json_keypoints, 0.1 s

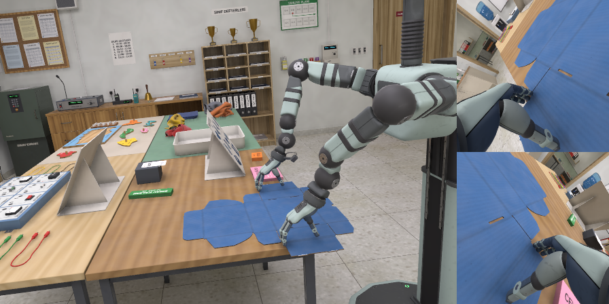R 505 -222 796, -8 -1 -100, 100 5 -8, 81, tips 13 -11 103, 18 90 104, 3 90 105, -11 90 102. L 502 207 798, -8 2 -100, -100 5 8, 81, tips 13 10 103, 18 -90 104, 4 -88 106, -11 -90 102. Base. Camera 747 1165 1355, -6 -96 -27, -99 9 -10
{"right": {"points": [514.9, -220.5, 915.9, 455.0, -224.4, 800.5, 555.1, -219.0, 792.2], "thumb": [12.6, -10.6, 103.2], "index": [17.7, 89.7, 104.0], "middle": [3.3, 89.8, 105.2], "ring": [-10.6, 89.9, 102.2]}, "left": {"points": [511.8, 205.1, 917.6, 452.0, 210.0, 802.2, 552.1, 204.5, 793.9], "thumb": [12.9, 10.3, 103.3], "index": [18.1, -89.6, 103.9], "middle": [3.6, -88.0, 105.7], "ring": [-10.6, -90.4, 102.2]}, "base": [0.0, 0.0, 0.000]}

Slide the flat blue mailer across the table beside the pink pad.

{"right": {"points": [516.0, -219.5, 915.9, 455.0, -223.3, 801.0, 555.1, -217.8, 791.8], "thumb": [12.5, -10.3, 103.3], "index": [17.8, 89.0, 104.3], "middle": [4.0, 87.8, 105.5]}, "left": {"points": [513.6, 205.5, 917.8, 452.9, 210.3, 802.8, 552.9, 204.4, 793.7], "thumb": [13.5, 10.5, 103.1], "index": [17.4, -88.9, 104.2], "middle": [3.7, -88.8, 105.4], "ring": [-10.5, -89.5, 102.3]}, "base": [0.1, 0.0, 0.000]}
